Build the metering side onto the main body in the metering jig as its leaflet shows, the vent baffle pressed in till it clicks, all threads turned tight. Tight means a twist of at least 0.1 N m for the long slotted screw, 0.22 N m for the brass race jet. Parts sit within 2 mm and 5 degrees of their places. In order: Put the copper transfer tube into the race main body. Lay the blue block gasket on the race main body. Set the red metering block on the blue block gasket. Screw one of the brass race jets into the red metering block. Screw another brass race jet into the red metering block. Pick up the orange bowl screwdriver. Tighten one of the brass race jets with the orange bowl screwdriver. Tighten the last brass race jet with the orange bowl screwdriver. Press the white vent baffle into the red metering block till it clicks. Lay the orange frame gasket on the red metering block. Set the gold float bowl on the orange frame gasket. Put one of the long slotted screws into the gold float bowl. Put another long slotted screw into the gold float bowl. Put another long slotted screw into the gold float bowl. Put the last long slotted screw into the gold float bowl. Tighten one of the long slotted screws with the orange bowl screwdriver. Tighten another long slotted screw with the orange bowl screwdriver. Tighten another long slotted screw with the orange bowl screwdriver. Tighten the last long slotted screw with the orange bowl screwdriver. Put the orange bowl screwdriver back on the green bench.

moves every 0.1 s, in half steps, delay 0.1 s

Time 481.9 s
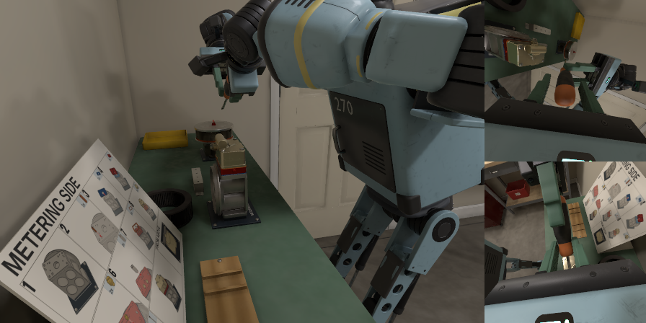C520 R493525429517564425403499477026e501494546 L494521423482548586491412547055e559506322

L509476455
L509474453
L509474453
L511474455
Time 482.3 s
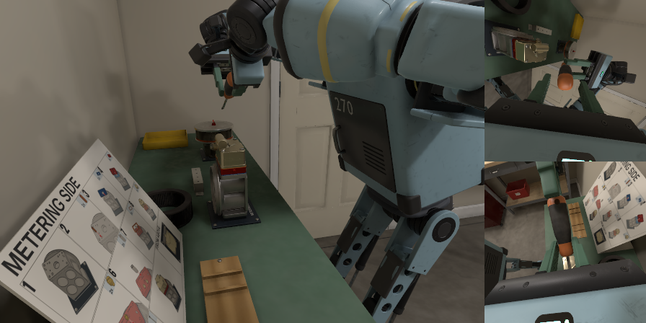C520 R494525429517564425403499477026e501494546 L496515413482547586491412546055e566506319

L507484450489502507500e527488490
L502502440468504524500e527480492
L501514434451506535500e529476492
L499518430447506536500
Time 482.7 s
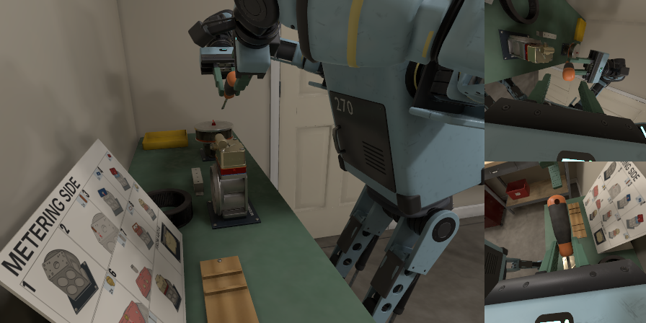C520 R494525429517564425403499477026e501494546 L497513401478558579502420559055e572503317

L497516430447506536500
L497514428447506536500
L497512428447506536500
L497512430447506536500
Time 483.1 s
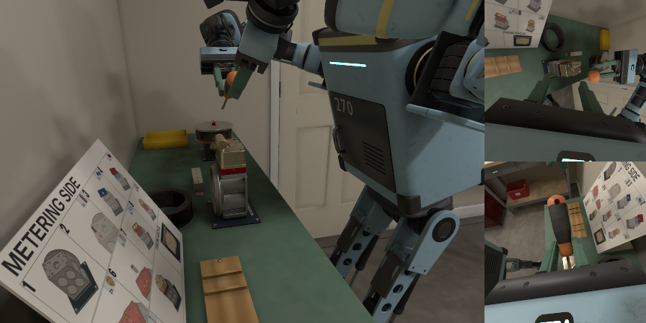C520 R494525429517564425403499477026e501494546 L496517385462575554524452584055e579501315

L497508434451506535500
L498506442458506531500
L497504456466504524500
L498504470479502515500
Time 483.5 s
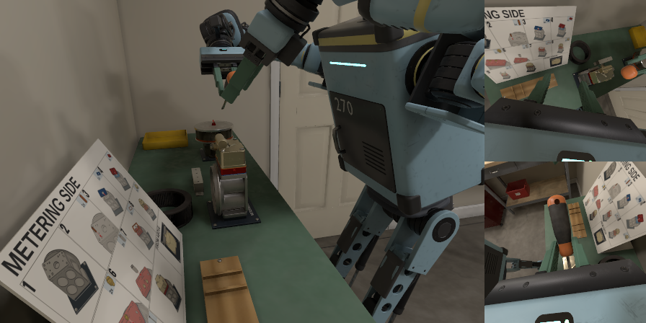C520 R494525429517564425403499477026e501494546 L495519372444578530536490593055e585502313

L499502484487502507500
hold
hold
hold
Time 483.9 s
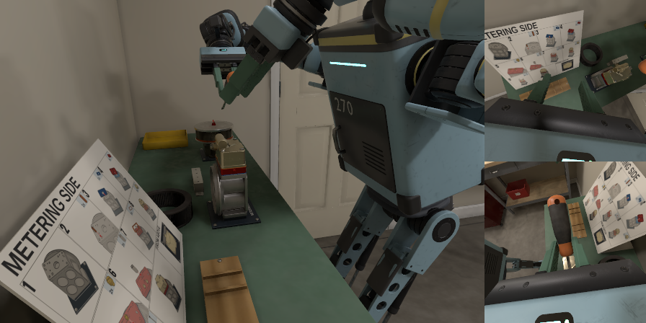C520 R494525429517564425403499477026e501494546 L495519369441577524537500593055e587503313

B501499500
L500500500 B502494500
B504488500
B507482501
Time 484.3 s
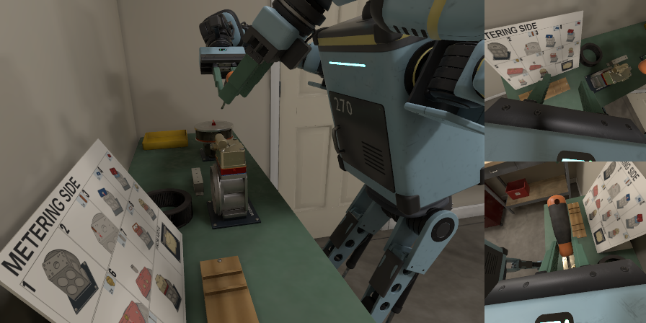C520 R493525431517564425403499477026e500494549 L494519370441577524537500593055e585503315

B509476501
B510472501
B512469501
B513466501
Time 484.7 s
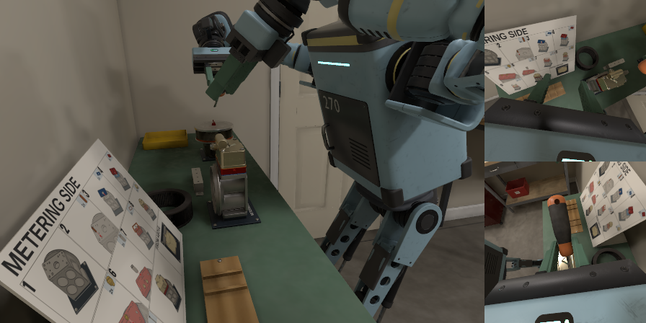C520 R486525442517564425403499477026e493494559 L488519381441577524537500593055e579503325

B513465501
B513465501
B512467501
B511470501
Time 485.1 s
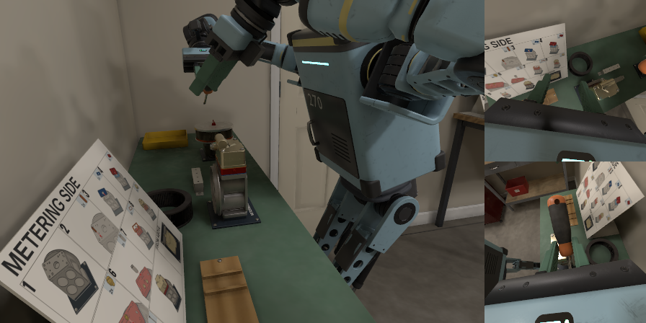C520 R477525455517564425403499476026e484494572 L479519395441577524537500593055e571503339

B510473501
B509477500
B507483500
B504489500
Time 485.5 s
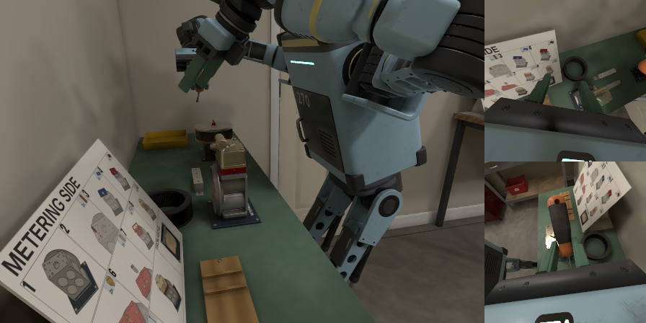C520 R471525465517564425403499476026e478494581 L473519404441577524537500593055e565503348

B502495501
hold
hold
hold
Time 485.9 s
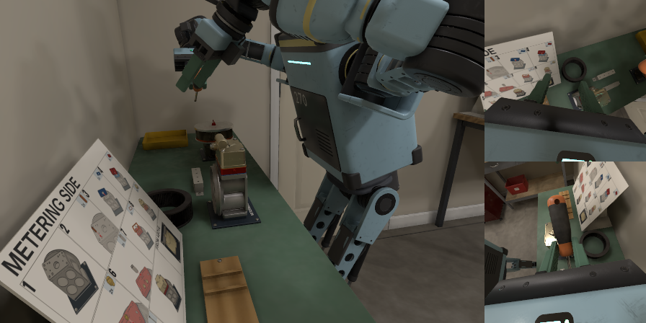C520 R471525465518564425403499476026e477494582 L473519404441577524536500593055e565503349

hold
R496498530504500500500
R493496560506500500500
R489494585508500503500
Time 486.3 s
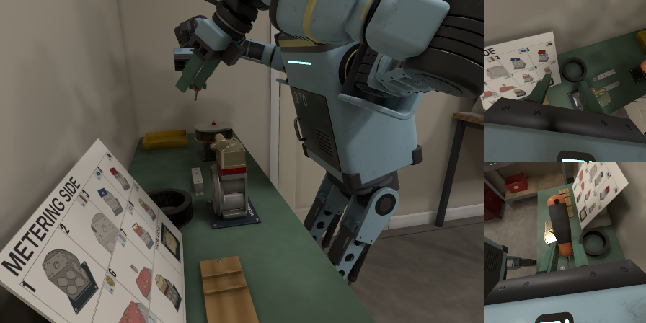C520 R470524471517566427403499476026e479494587 L473519404441577524537500593055e565503349

R488496603512500503500
R485498611512500501500e540506573
R485500609510498501500e544508572
R485504609508498501500e545514566
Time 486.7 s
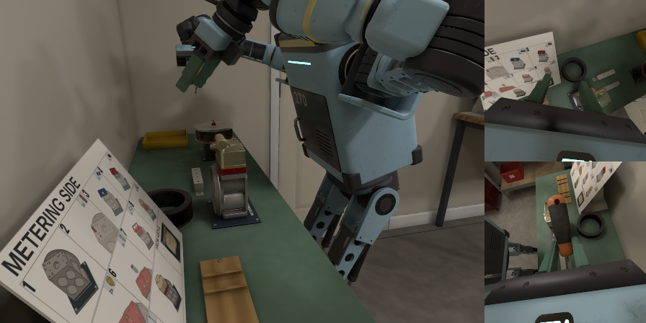C520 R467524494516571432403499476026e487496603 L473519404441577524537500593055e565503349

R487506609508500501500e549520566
R487514611508500501500e549522560
R487514611508500503500e550522554
R485516609508500501500e548522548
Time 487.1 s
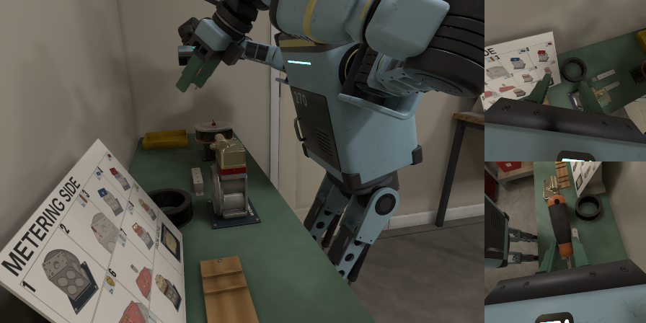C520 R464526518515575436403499476026e499501616 L473519404440577524537500593055e565503349

R485520609508500501500e551518544
R485520609508498501500e547518538
R485524609508498501500e547522536
R485530607508500501500
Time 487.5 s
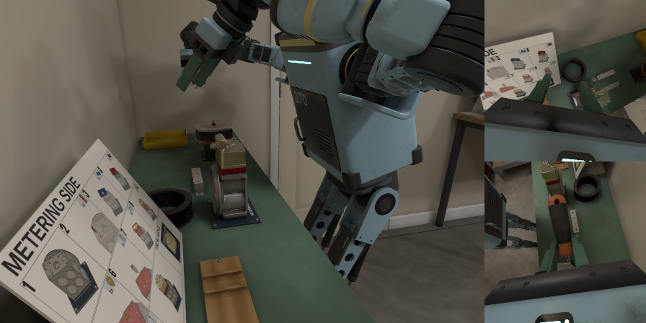C520 R461531542515578440403500476026e509506625 L473519404441577524537500593055e565503349

R486530605508500503500
R488536603508500501500
R488538603506500500500
R488540603506500500500
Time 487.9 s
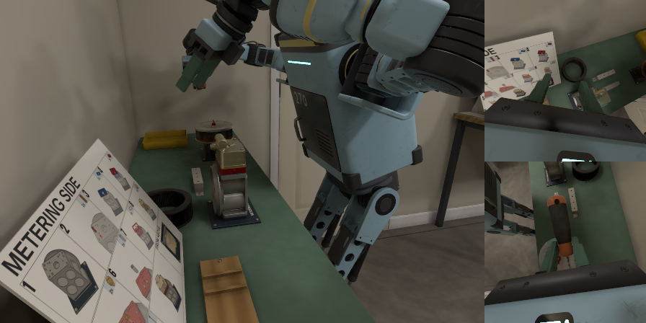C520 R458538564514581443403500476026e518510630 L473519404441577524537500593055e565503349

R486544601508500503500
R486550597508500503500
R488554595508500501500
R489560593508500501500
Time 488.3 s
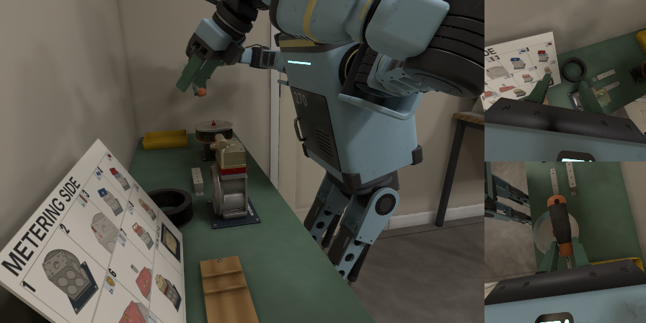C520 R455549586513584447403500476026e523513632 L473519404441577524537500593055e565503349

R489564589508500501500
R489568585508500503500
R490572581508500503500
R490580575508500503500
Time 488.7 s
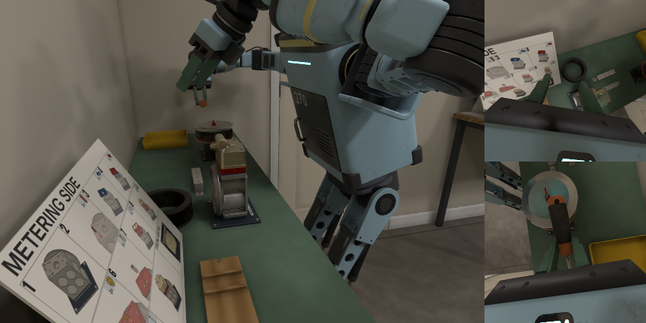C520 R452563605512587451403500476026e523515632 L473519404441577524536500593055e565503349

R493586568508500501500
R493590562508500501500
R494592556508500503500e475506490
R492594552508500503500
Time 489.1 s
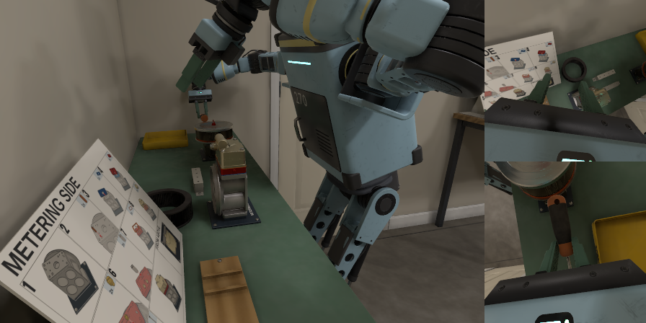C520 R451583618512589456403501475026e519517630 L473519404441577524536500593055e565503349

R492588548508502503500
R497574534
R497550518504500502500
R499536508
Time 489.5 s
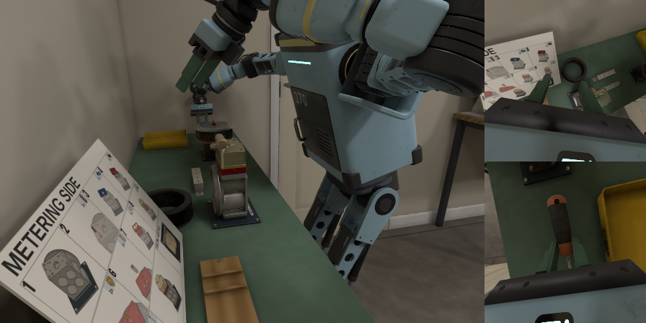C520 R449599626510590459403500476026e513521627 L473519405441577524536500593055e565502349

R500530502
R500522500
R500514500
hold
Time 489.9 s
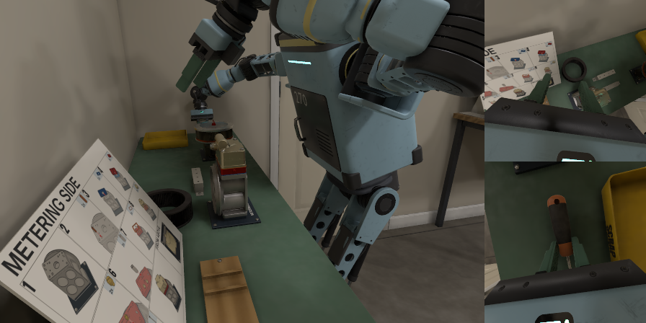C520 R450604626510591459403500476026e511523626 L473519404441577524536500593055e565502349

hold
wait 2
R500500500
R500504500
R500508500
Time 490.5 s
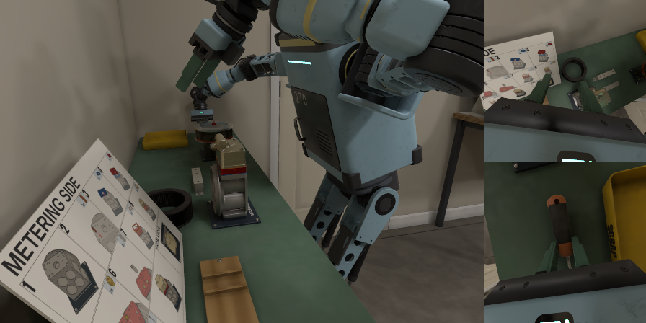C520 R450605626510591459403500476026e511523626 L473519404441577524536500593055e565502349

R500510500
R500510500
R500510500
R500510500
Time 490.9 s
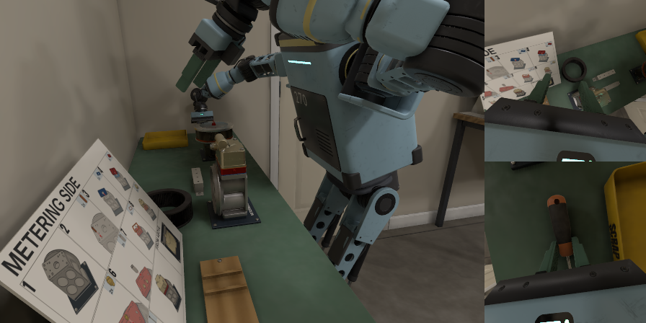C520 R450607626510591459403500476026e510524625 L473519404441577524536500593055e565502349

R500510500
R500500500
hold
hold
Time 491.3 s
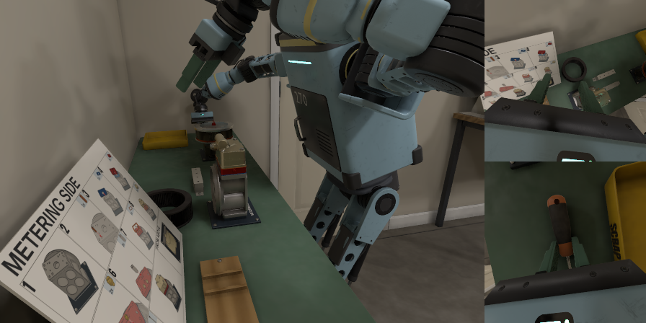C520 R450607626510591459403500476026e510524625 L473519404441577524536500593055e565502349

hold
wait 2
R500500498500500500511
hold
R500500500
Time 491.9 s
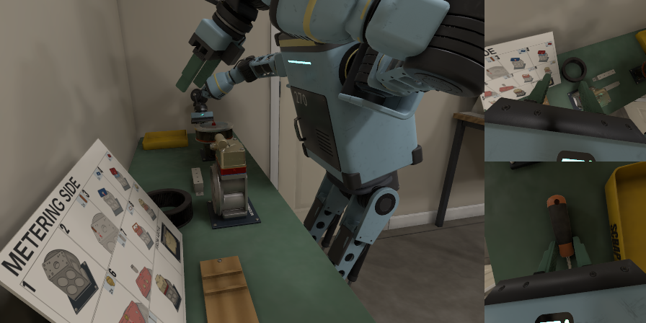C520 R450607625510591459403500476037e510524625 L473519404441577524536500593055e565502349

hold
R500494500
R500482500
R500466500
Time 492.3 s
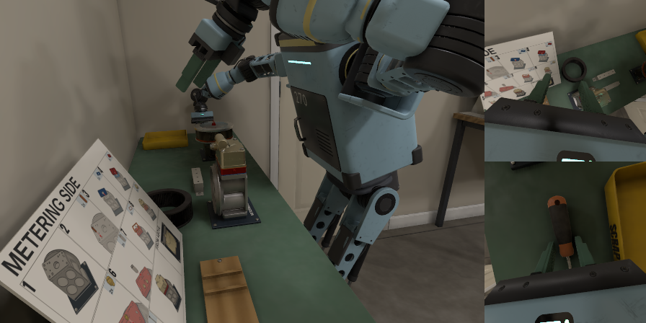C520 R450606626510591459403500476037e511523626 L473519404441577524536500593055e565502349

R500454498
R499444486500506500500
R498436454498516502500
R496432427496524502500
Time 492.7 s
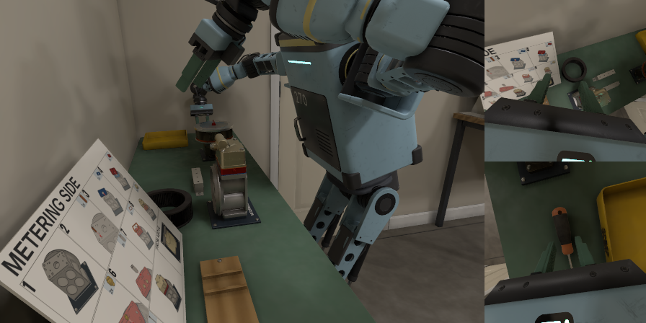C520 R449594621507591458402499481037e517519630 L473519405441577524537500593055e565502349

R495430417496528502500
R493428415496528504500
R493428417496528504500
R495430417496528504500
